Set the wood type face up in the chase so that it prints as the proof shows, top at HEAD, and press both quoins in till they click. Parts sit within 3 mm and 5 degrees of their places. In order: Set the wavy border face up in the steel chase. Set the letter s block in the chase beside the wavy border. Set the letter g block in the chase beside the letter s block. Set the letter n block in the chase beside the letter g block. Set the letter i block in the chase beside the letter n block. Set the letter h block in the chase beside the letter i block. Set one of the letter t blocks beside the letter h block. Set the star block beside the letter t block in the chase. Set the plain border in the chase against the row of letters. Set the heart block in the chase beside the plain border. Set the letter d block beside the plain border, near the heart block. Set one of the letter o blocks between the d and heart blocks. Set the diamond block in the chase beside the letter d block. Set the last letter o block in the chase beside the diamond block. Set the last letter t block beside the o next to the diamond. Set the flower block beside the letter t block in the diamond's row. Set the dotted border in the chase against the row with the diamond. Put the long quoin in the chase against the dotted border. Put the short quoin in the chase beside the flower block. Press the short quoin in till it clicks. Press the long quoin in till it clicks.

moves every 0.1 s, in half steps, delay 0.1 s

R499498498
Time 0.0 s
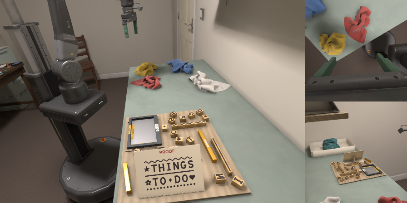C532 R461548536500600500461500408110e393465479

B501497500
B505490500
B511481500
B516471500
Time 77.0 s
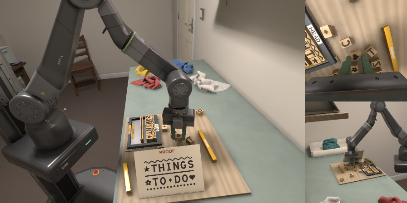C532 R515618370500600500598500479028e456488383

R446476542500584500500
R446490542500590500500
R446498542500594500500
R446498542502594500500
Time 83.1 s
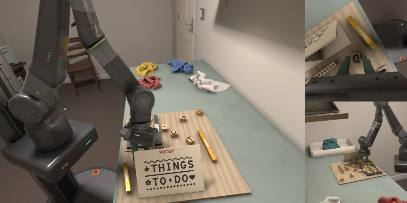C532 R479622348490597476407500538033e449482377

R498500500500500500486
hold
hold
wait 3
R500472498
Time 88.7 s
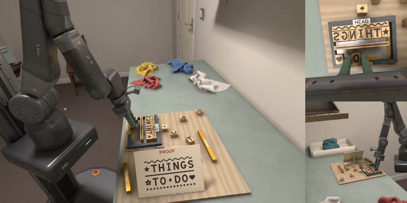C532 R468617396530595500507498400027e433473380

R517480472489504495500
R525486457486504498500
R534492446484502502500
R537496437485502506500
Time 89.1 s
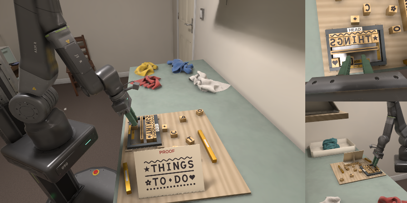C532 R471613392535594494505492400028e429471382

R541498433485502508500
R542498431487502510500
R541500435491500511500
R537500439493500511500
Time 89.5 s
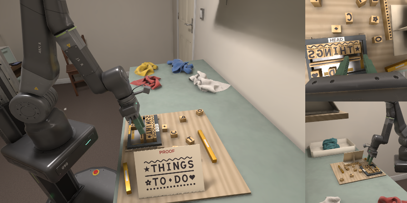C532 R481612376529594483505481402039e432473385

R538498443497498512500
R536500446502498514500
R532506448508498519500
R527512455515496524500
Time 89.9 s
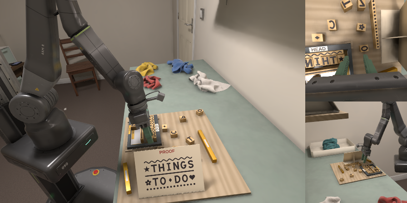C532 R489613364520596483508481402039e437475383

R521516469519496526500
R512516484521496522500
R505512493516498514500
hold
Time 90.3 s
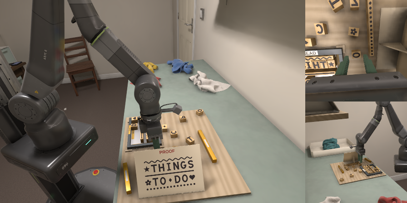C532 R494616357503600497513497401039e445480376

hold
R498498500500500500500
hold
hold
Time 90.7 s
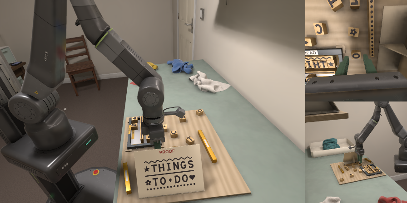C532 R494617357500600500513500401039e447481375

R498508500
R496518500500498500500
R496522500
R498520500
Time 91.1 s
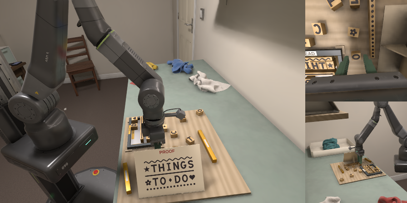C532 R494619357500600500514500401039e448482375

R500514500
R498506500
R498500498
hold
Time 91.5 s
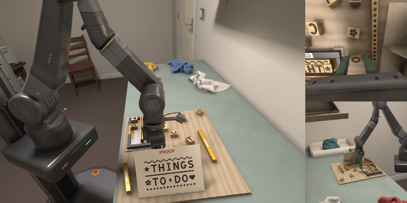C532 R494622357500600500514500401039e451484375

hold
R498498500500500500487
hold
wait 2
R498500500
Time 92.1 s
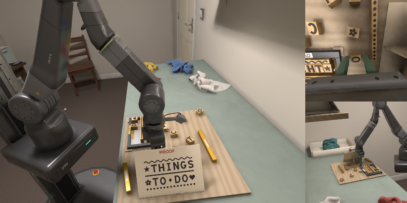C532 R494622357500600500514500401031e451484375

hold
hold
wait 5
R496472502
R495446507500496500500
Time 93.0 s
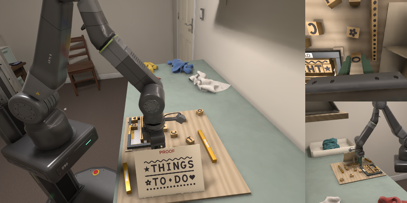C532 R494622357499600500514500401028e451484375

R479444531500474500500
R466456556500448500500
R456474575500428500500
R451492584500420500500
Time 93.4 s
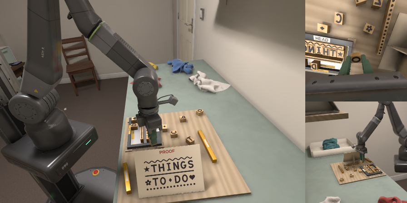C532 R489611366500600500541500409028e440477379

R449498586500418500500
R449498586502416500500
R449500584502416500500
R451500584500418500500
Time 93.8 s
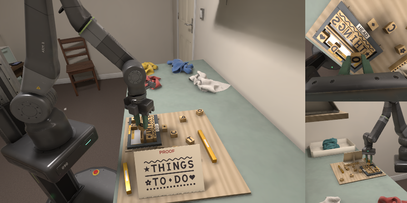C532 R479611382500600500583500445028e432473389

R455504578500424500500
R459510567502436502500
R473516545502460502500
R487518524502482500500
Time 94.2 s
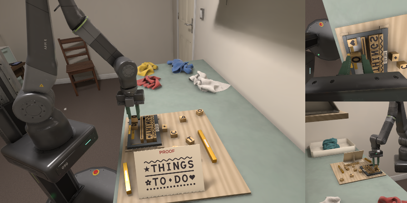C532 R469612401500600499600500502028e426472397

R495512507502494500500
R498504500
hold
hold
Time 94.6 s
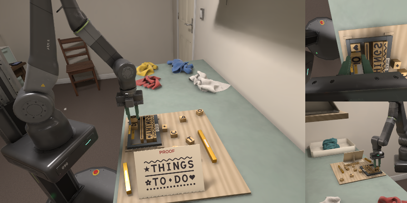C532 R468615403500600500600500507028e427473400

hold
hold
R500498498
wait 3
R500512500
R500524498498500500500
R500528498
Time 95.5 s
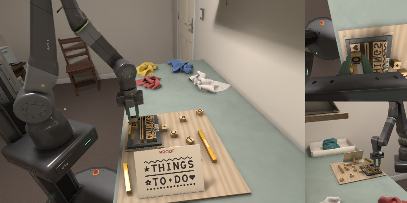C532 R468615403500600500600500507028e428473400

R498526498
R498518500
R500508500500500500505
R500502498
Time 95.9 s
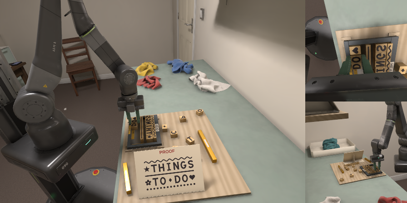C532 R468621403499600499600501507028e434476403

hold
hold
hold
hold
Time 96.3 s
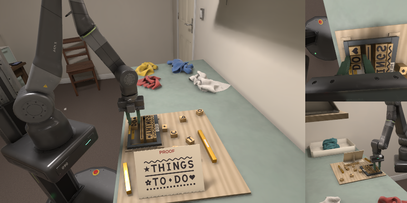C532 R468621403499600499600501507033e434477403

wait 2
R498480500
R504464498500504500500
R523466491500530498500
R547476485500560500505
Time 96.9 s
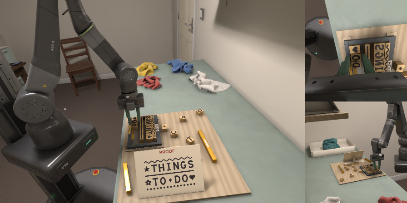C532 R468619403499600499600501507033e431475401

R558486481500576500500
R560496479500584500500
R560500479500586500500
R560500479500586498500
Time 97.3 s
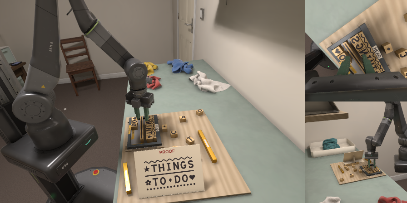C532 R480614399499600499588500453033e434475398

R558498481500588498500
R556500481500586500500
R554502482500580500500
R548506482500570498500
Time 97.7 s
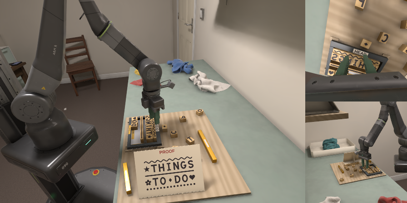C532 R494614395499600500540500408038e442479396

R537508488500550498500
R523512491500528498500
R509508495500512498500
hold
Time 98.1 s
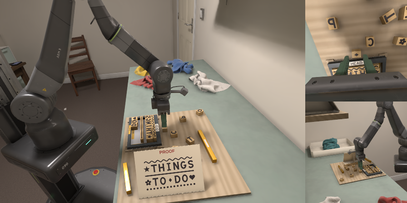C532 R503617392500600500502500400038e448483394

hold
hold
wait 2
R496496500
hold
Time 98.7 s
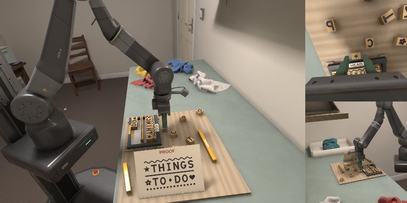C532 R503617392500600500500500400038e448483395

hold
R498500498
hold
R498504498
R498512498
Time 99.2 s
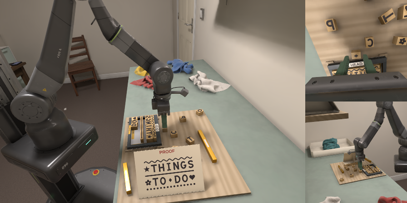C532 R503617392500600500500500400038e448483395

R498518498
R498522498500498500500
R498518498
R498510500
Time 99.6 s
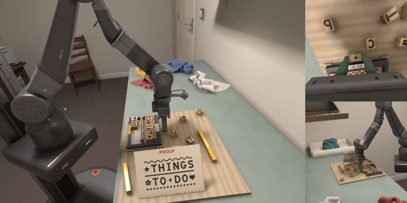C532 R503621392500600500501500400038e451485395

hold
hold
R498498498502500500487
hold
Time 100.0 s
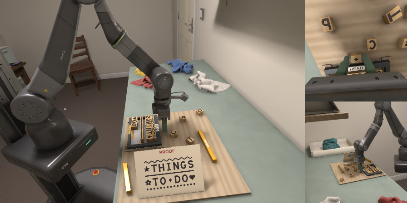C532 R503622392500600500501500400038e452486395

hold
hold
hold
hold
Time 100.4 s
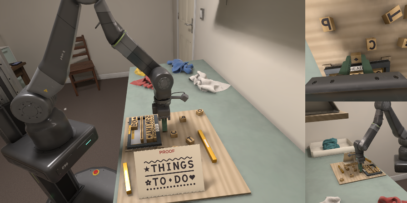C532 R503622392500600501501501400027e452486395

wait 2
R498472500
R494446499500506500500
R476442499500532500500
R453458497500560500500
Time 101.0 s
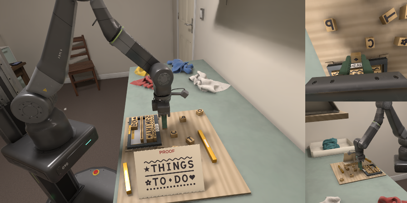C532 R502617392500600500500500400028e448483394

R441476497500574500500
R437488497500578500500
R435496497500580500500
R435498497500580500500
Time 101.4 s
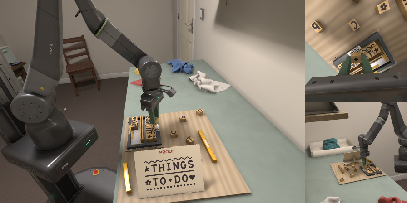C532 R491610391500600500450500414028e437476393

R435500497500580502500
R437502495500578502500
R443506496500572500500
R451510498500562500500
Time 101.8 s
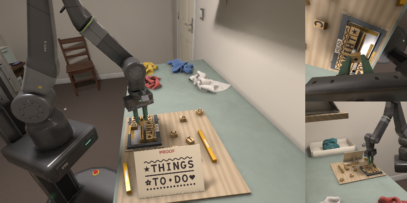C532 R477611391500600500409500458028e430472392

R466514498500542500500
R480514498500524500500
R490510499
hold
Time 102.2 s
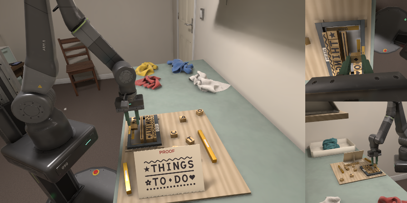C532 R469614390500600500400500492028e428472393

hold
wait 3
R500500498
hold
R500500500500502500500
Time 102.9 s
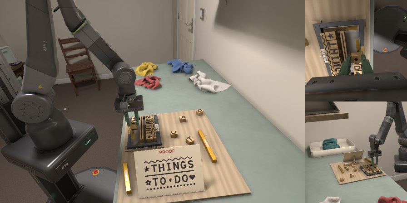C532 R469614390500600500400500492028e429472393

hold
hold
R498512500
R498524500
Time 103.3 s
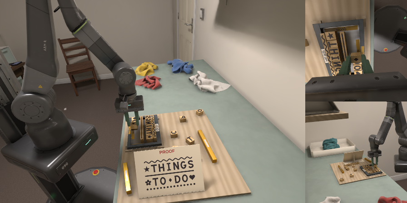C532 R469615391500600500400500493028e429472394

R500528500
R498524500
R498518502502500498500
R498510502502500498504
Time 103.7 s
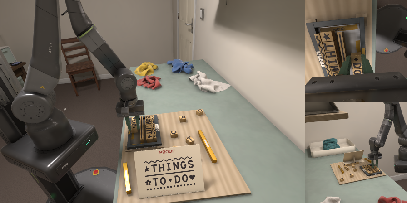C532 R469620391500600500400500493028e435475396

R498502500500500500500
hold
hold
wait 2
R500482498
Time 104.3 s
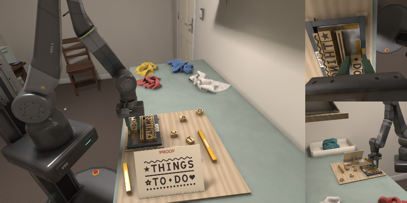C532 R469621391500600500400500493032e436476397

R506466501
R533466510500496500500
R567476523500492500507
R590488528500488500500
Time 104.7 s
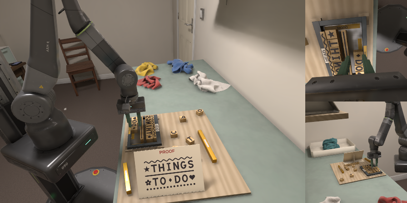C532 R472616392500600500400500492032e432474395

R598496531500484500500
R600498533500482500500
R600498533500482500500
R600500531500484500500
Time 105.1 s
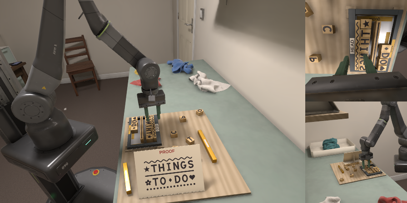C532 R494614399500600500402500480039e441479398

R600500531500484498500
R598498533502484498500
R598498533502482500500
R598500531500482500500
